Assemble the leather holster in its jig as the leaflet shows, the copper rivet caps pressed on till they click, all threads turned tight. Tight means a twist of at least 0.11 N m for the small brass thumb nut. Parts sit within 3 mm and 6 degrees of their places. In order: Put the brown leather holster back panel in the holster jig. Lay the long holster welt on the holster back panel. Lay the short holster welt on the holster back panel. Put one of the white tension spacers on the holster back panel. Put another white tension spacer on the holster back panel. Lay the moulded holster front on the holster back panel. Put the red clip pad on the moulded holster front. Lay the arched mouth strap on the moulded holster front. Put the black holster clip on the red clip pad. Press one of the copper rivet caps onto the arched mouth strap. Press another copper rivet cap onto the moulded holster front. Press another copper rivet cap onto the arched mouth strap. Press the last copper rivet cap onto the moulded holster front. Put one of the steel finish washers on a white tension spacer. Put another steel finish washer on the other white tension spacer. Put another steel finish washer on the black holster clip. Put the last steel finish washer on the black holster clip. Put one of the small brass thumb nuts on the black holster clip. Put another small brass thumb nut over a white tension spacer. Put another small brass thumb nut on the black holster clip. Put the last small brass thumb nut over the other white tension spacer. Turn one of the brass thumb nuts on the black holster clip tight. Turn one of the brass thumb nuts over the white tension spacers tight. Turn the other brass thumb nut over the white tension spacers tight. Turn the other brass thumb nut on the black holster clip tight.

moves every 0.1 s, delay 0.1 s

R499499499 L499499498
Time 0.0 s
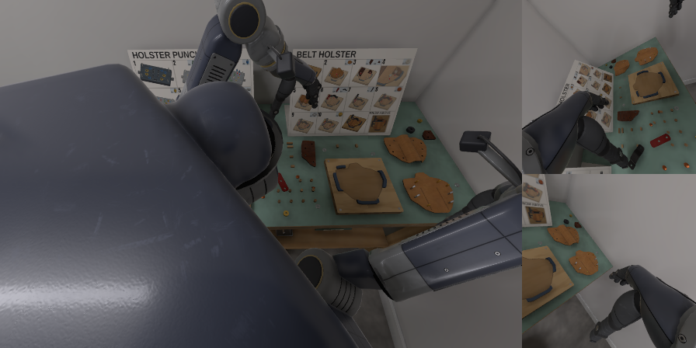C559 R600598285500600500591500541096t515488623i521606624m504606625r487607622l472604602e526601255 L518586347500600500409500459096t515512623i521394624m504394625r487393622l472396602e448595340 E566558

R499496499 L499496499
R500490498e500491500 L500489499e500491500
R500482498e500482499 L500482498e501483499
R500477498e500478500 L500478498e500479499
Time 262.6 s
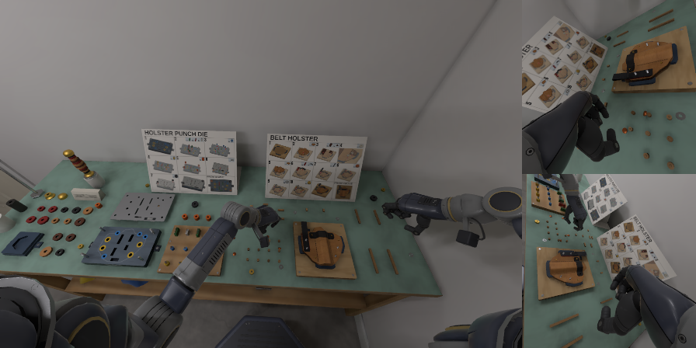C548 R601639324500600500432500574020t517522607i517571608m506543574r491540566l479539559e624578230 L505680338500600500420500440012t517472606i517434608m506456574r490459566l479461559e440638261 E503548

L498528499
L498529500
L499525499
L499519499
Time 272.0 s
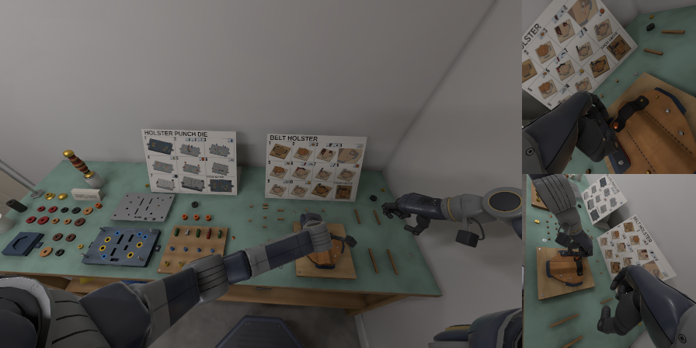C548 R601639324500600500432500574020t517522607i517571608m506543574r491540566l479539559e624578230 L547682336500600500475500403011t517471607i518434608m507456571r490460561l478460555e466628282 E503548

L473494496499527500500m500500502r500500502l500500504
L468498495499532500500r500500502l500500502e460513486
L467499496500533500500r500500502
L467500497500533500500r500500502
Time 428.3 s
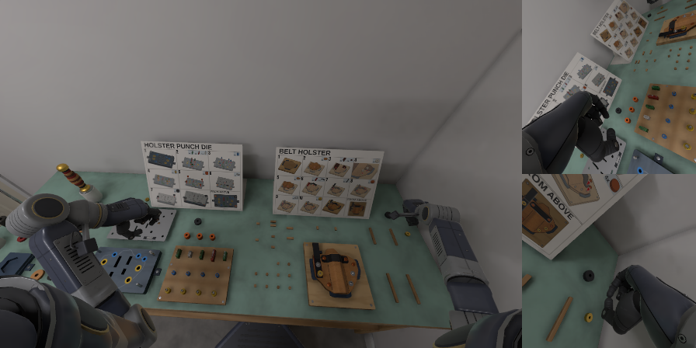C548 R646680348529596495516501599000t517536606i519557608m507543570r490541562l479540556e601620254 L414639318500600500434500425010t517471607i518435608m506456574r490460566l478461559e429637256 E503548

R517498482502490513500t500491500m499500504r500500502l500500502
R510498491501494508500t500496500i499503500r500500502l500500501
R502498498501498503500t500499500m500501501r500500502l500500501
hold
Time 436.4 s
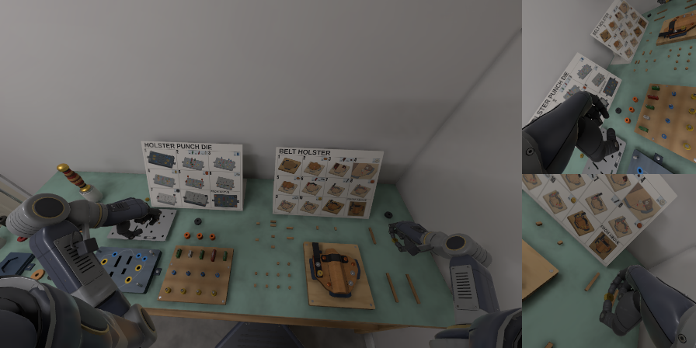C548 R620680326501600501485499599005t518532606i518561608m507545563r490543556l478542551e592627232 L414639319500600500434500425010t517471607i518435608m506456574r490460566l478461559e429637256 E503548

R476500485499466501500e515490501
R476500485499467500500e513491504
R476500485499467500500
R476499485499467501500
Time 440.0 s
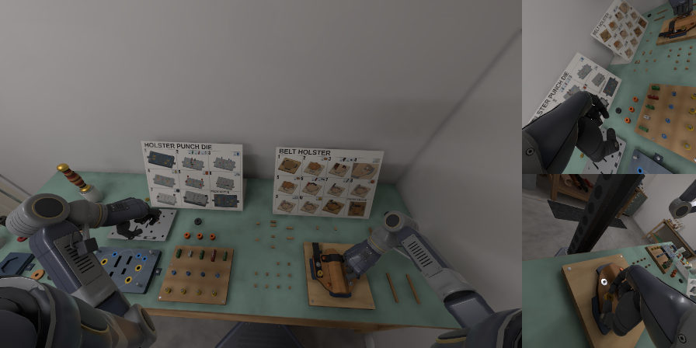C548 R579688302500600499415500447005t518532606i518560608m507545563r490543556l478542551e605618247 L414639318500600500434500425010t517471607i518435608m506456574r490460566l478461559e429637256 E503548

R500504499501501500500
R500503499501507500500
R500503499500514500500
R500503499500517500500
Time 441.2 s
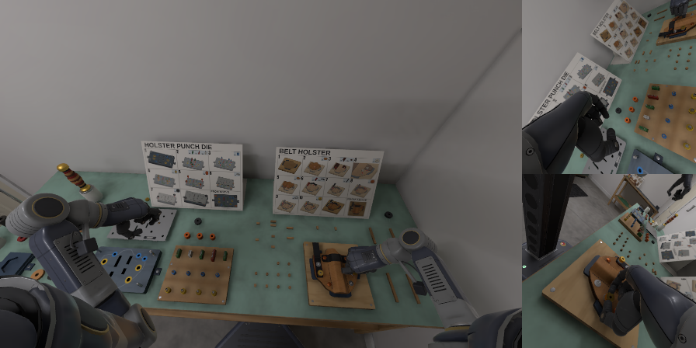C548 R579689303500600500400500497004t518533606i518560608m507545563r490543556l478542551e598624234 L414639319500600500434500425010t517471607i518435608m506456574r490460566l478461559e429637256 E503548

hold
hold
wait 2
R501499499t500502499i501496498
Rt500501500i500499500
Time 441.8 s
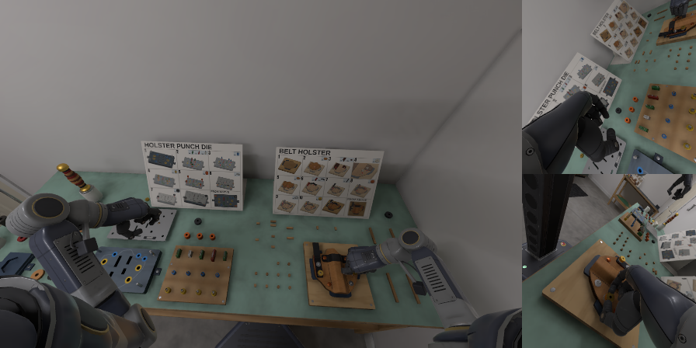C548 R579689303500600500400500497004t518533606i518560608m507545563r490543556l478542551e598624234 L414639319500600500434500425010t517471607i518435608m506456574r490460566l478461559e429637256 E503548

R501499499t500498500i500501500
Rt500497500i500502499
Rt500496500i500503499
R500498499
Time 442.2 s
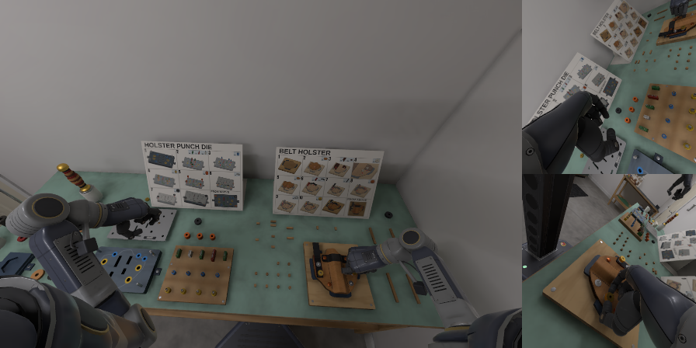C548 R579689303500600500400500496007t518531606i518562608m507545563r490543556l478542551e598624234 L414639319500600500434500425010t517471607i518435608m506456574r490460566l478461559e429637256 E503548

R500495499t500499500
R500491499i500501500m500499504r500498502l500499501
R500487499m500499506r500499504l500499503
R499485499m500500506
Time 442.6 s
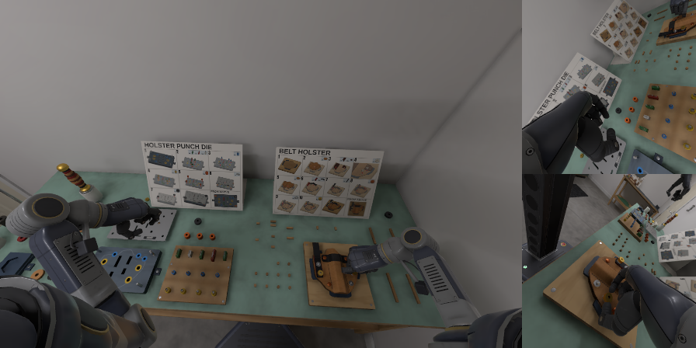C548 R580687303500600500400500496011t518529606i518565608m507544563r490542557l478541551e598623233 L414639319500600500434500425010t517471607i518435608m506456574r490460566l478461559e429637256 E503548

R499484499m500500506r500499506l501499506
R500484499m500500506r500499505e506495499
R500489499r500499505
Rr500500502l500500502
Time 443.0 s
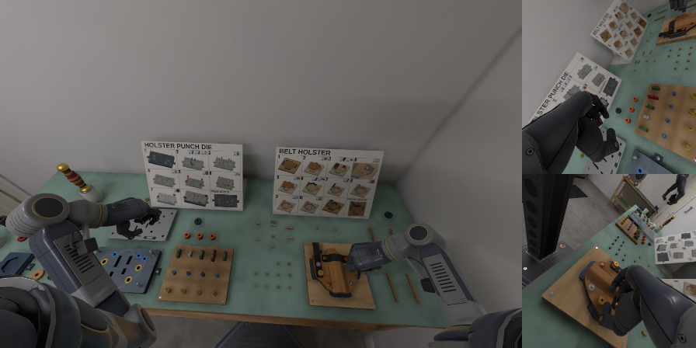C548 R579680303500600500400500496010t518529606i518565608m507544572r490540563l478540557e600622232 L414639319500600500434500425010t517471607i518435608m506456574r490460566l478461559e429637256 E503548

Rr500500501
Rl500499501
R501498500500501500500
R508488503500504500500
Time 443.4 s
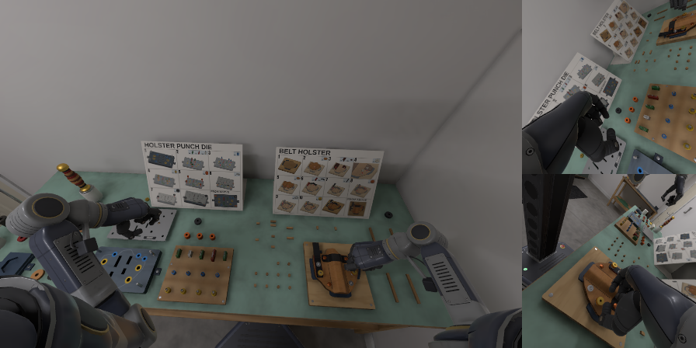C548 R579679303500600500400500497011t518529606i518565608m507544574r490540566l478539560e600621232 L414639319500600500434500425010t517471607i518435608m506456574r490460566l478461559e429637256 E503548

R515477507500508500500
R522467510500511500500
R527460510500512500500
R528457510500514500500e515485501
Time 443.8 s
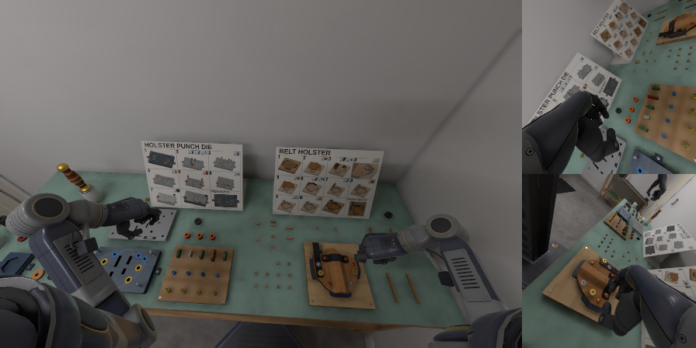C548 R587668306500600500401500510011t518529606i518565608m507544574r490540566l478539560e603619233 L414639319500600500434500425010t517471607i518435608m506456574r490460566l478461559e429637256 E503548

R528457508500516500500e515484499
R528457505500517500500e513485496
R527458501500517500500e510486495
R522465499500516500500e507489493
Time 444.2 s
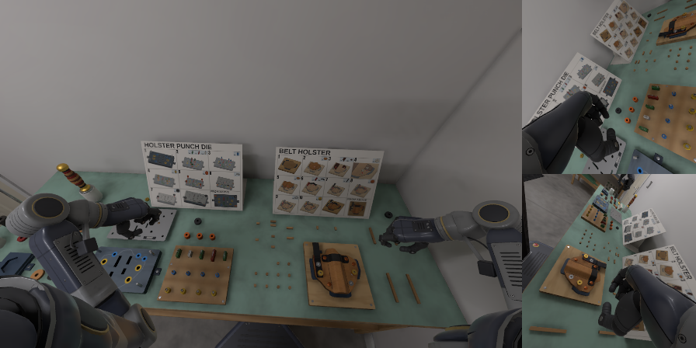C548 R600648310500600500406500534011t518529606i518565608m507544574r490540566l478539560e609612232 L414639318500600500434500425010t517471607i518435608m506456574r490460566l478461559e429637256 E503548

R516474498500513500500e505492493
R508486498500507500500
R502495498
hold
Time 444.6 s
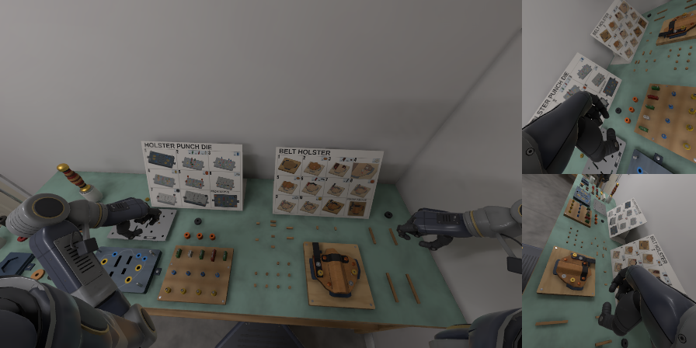C548 R606639310500600500412500548011t518529606i518565608m507544574r490540566l478539560e611609230 L414639319500600500434500425010t517471607i518435608m506456574r490460566l478461559e429637256 E503548

hold
R499500499
hold
hold
R499500499
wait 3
B500504500
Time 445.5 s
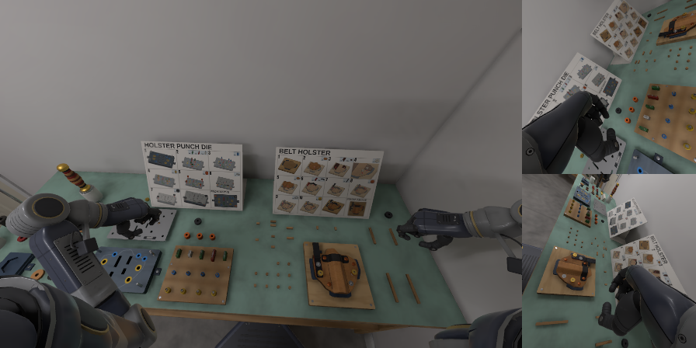C548 R606639309500600500412500548011t518529606i518565608m507544574r490540566l478539560e611609230 L414639319500600500434500425010t517471607i518435608m506456574r490460566l478461559e429637256 E503548

B501516500
B502531499
B503543499
B504548499
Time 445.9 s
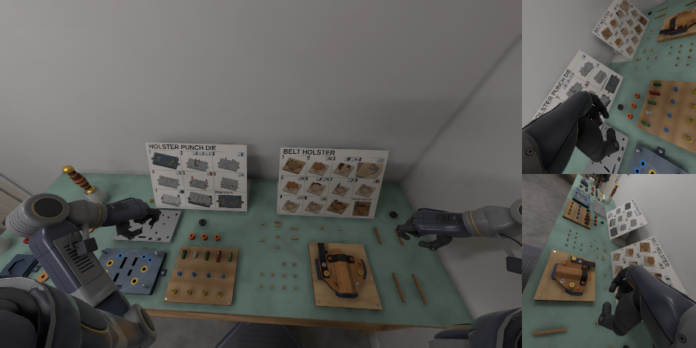C548 R604640310499600500412499548011t518529606i518565608m507544574r490540566l478539560e611609230 L412638319499600500434499425010t517471607i518435608m506456574r490460566l478461559e428637256 E503548

B503547499
B502538499
B502524499
hold
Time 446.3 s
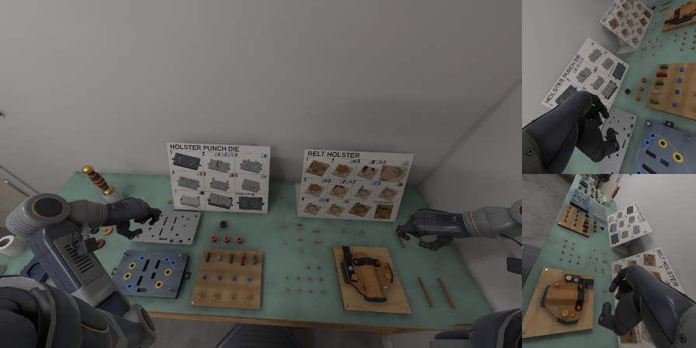C548 R607638309501600500412501548011t518529606i518565608m507544574r490540566l478539560e616609229 L415640318500600500434500425010t517471607i518435608m506456574r490460566l478461559e433637256 E503548

R508503498
hold
hold
hold
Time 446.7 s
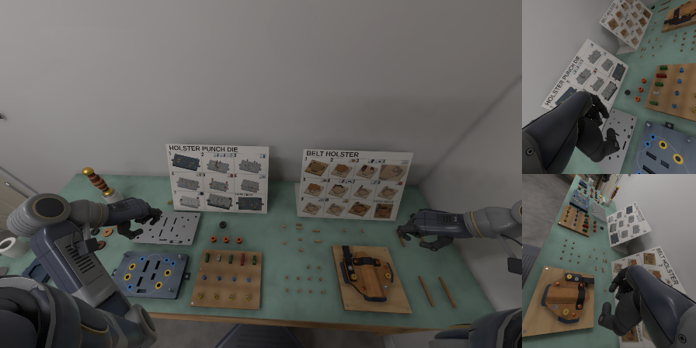C548 R605640309500600500412500548011t518529606i518565608m507544574r490540566l478539560e609609230 L414638319499600500433500425010t517471607i518435608m506456574r490460566l478461559e427637256 E503548

hold
hold
hold
hold
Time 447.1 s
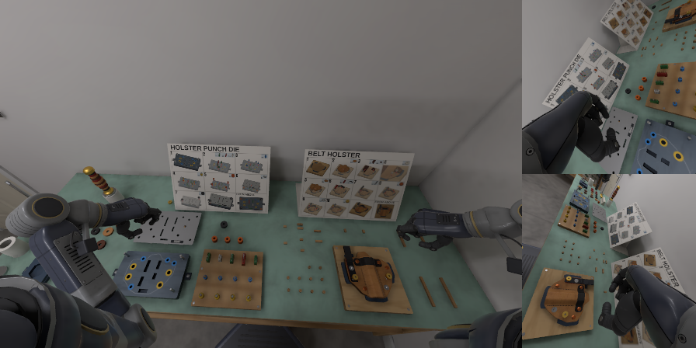C548 R606639309500600500412500548011t518529606i518565608m507544574r490540566l478539560e612609230 L414639319500600500434500425010t517471607i518435608m506456574r490460566l478461559e429637256 E503548

L499508509500493500500t500504500i499496500
L495519519500485500500
L495529526500480500500
L497537529500476500500
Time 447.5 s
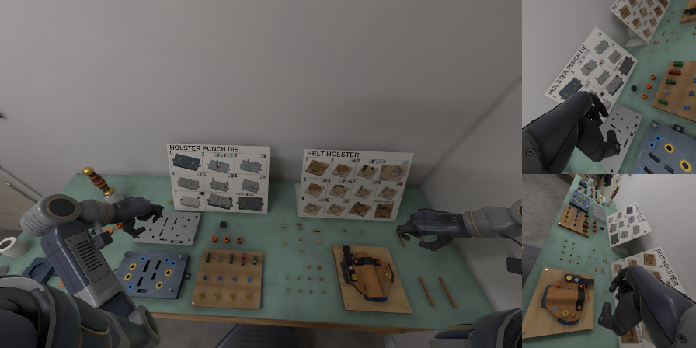C548 R606639309500600500412500548011t518529606i518565608m507544574r490540566l478539560e611609230 L413644325500600500446500416015t517475606i517432608m506456574r490460566l478461559e431638256 E503548

L498540530501473500500
L498539531501472500500
L494535534501474501500
L488530537501478501500
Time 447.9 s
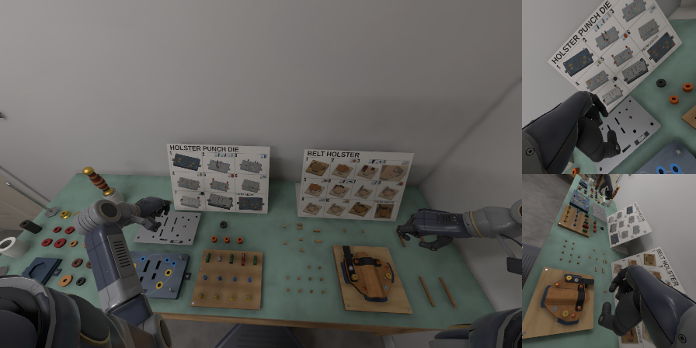C548 R606639309500600500412500548011t518529606i518565608m507544574r490540566l478539560e611609230 L412662339501600499483499401016t517475607i517431608m506456574r490460566l478461559e438639252 E503548

L482525540501482501500
L478521542501485501500
L476517542501487500500
L476514542501489500500
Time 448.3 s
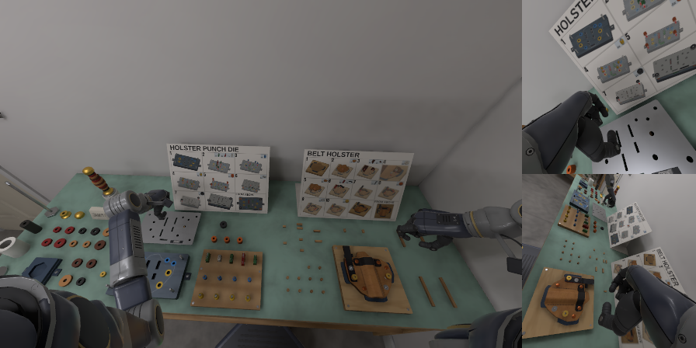C548 R606639309500600500412500548011t518529606i518565608m507544574r490540566l478539560e611609230 L404673357500600499509499400016t517475607i517431608m506456574r490460566l478461559e433637259 E503548

L475512541501490501500
L476511539502490501500
L480509532502492501500
L485506522501494500500
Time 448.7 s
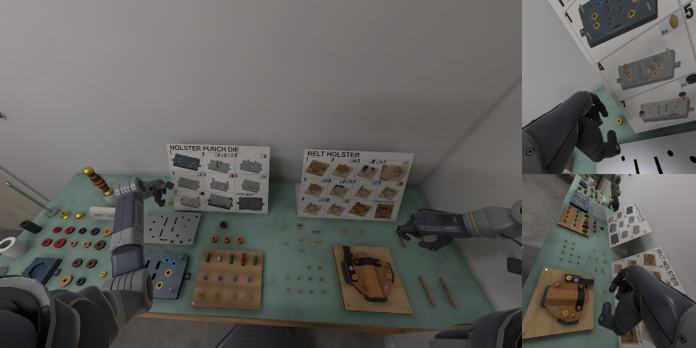C548 R606639309500600500412500548011t518529606i518565608m507544574r490540566l478539560e611609229 L394678374500600499523499403016t517475607i517431608m506456574r490460566l478461559e424631274 E503548

L492502511
L497499503
hold
hold
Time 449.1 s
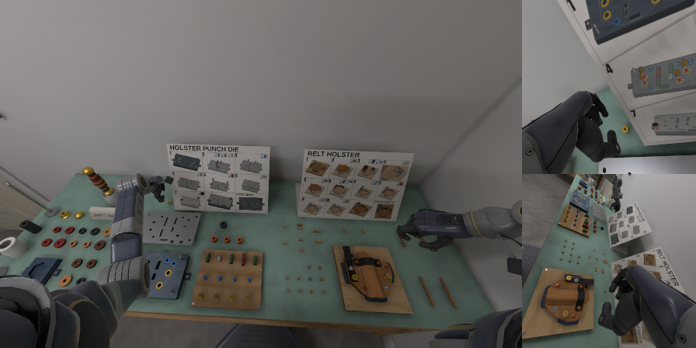C548 R606639309500600500412500548011t518529606i518565608m507544574r490540566l478539560e611609229 L391680379500600500527500404016t517475607i517431608m506456574r490460566l478461559e422627280 E503548

hold
hold
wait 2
L498500499
hold
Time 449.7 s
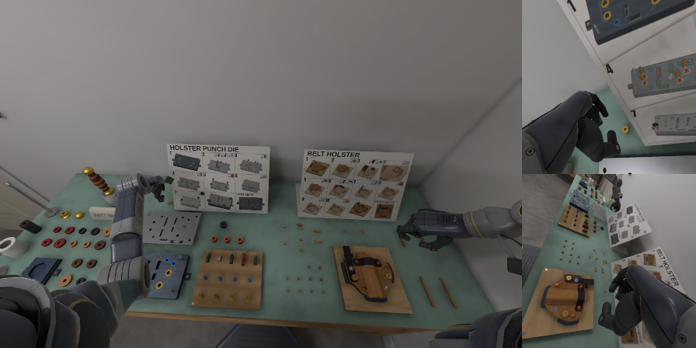C548 R606639309500600500412500548011t518529606i518565608m507544574r490540566l478539560e611609229 L391680379500600500527500404016t517475607i517431608m506456574r490460566l478461559e422627280 E503548

L499500499
hold
hold
L501510499500503500500
L502522499500507500500
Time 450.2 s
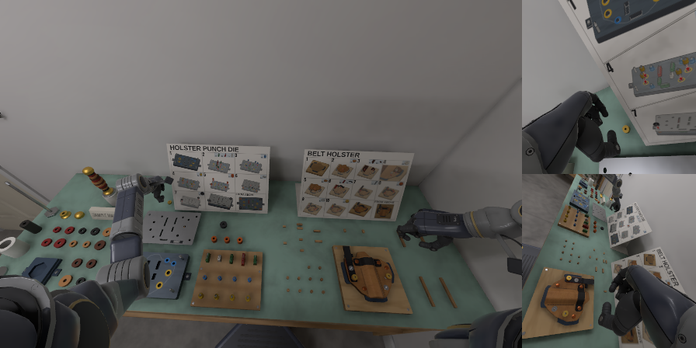C548 R606639309500600500412500548011t518529606i518565608m507544574r490540566l478539560e611609229 L390680379500600500526500404016t517475607i517431608m506456574r490460566l478461559e422627280 E503548

L502528500500507500500
L501529500500505500500
L500524499501503500500
L500517499
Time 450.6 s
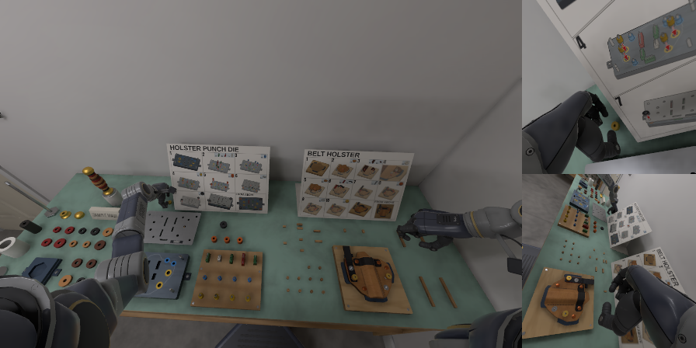C548 R606639309500600500412500548011t518529606i518565608m507544574r490540566l478539560e611609229 L391693379500600499517499402016t517475607i517431608m506456574r490460566l478461559e421626282 E503548

L500512498
L500508498
hold
hold
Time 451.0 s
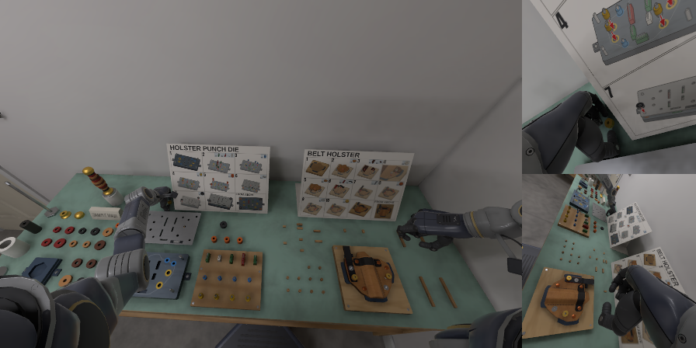C548 R606639309500600500412500548011t518529606i518565608m507544574r490540566l478539560e611609229 L391698379500600500517500401016t517475607i517431608m506456574r490460566l478461559e421625284 E503548

L500500499t500496500i501504500
Lt500495500i501505500
Li500505500
Li500505500
Lt500498500i500505500
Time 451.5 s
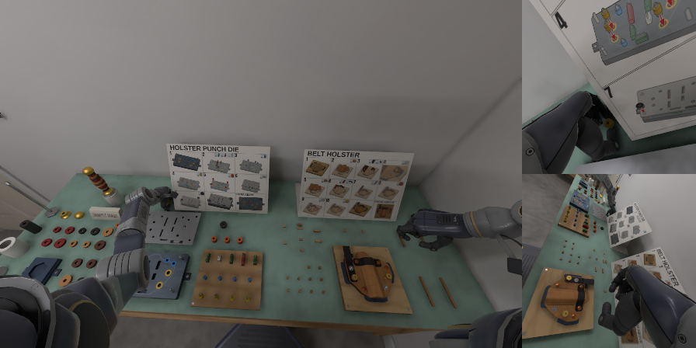C548 R606639309500600500412500548011t518529606i518565608m507544574r490540566l478539560e611609229 L391698379500600500517500401009t517471607i518436608m506456574r490460566l478461559e421625284 E503548

Lt500498500i501505500
Lt500497500i501505500
Lt500500499i500501499
Lt500498498i500503498m500500498r500500498l501500499
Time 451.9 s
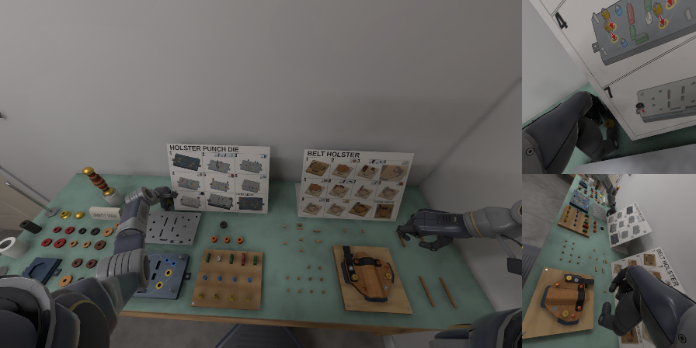C548 R606639309500600500412500548011t518529606i518565608m507544574r490540566l478539560e611609229 L391698379500600500517500401006t517469607i518440608m506456574r490460566l478461559e421625284 E503548

Lt501495497i501505497m500500497r500500497l501500497
Lm500500497r500500497
Lt501494498i501507498m500500497r500500497l501500497
Li501507497m500500497r500500497
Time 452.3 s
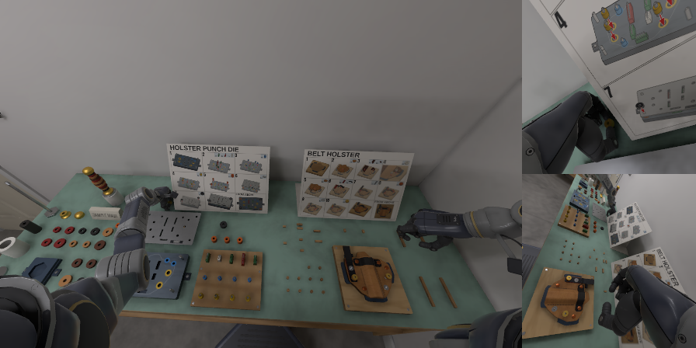C548 R606639309500600500412500548011t518529606i518565608m507544574r490540566l478539560e611609229 L391698379500600500517500401004t518468606i518440608m506456571r490460563l479461557e421625284 E503548

Lm500500497r500500497l500500498
Lm500500497r500500497l500500498
L499496499
L499492499m500500497r500499497l500499498
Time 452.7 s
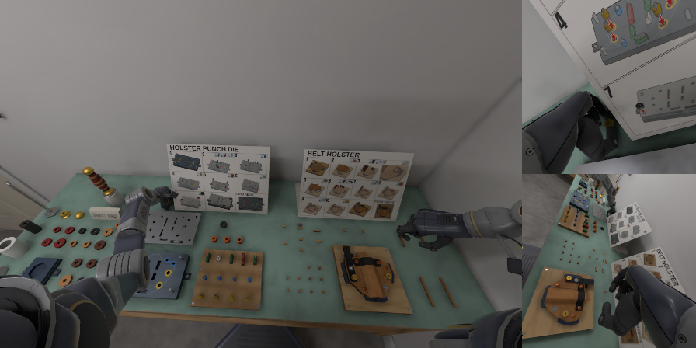C548 R606639309500600500412500548011t518529606i518565608m507544574r490540566l478539560e611609229 L391698379500600500517500401004t518468607i518441608m506456568r490460560l479461554e421625284 E503548

L500489499
L500488499m500500497e497501496
L500479499m500499498r500499499l500499499e496501495
L499470499
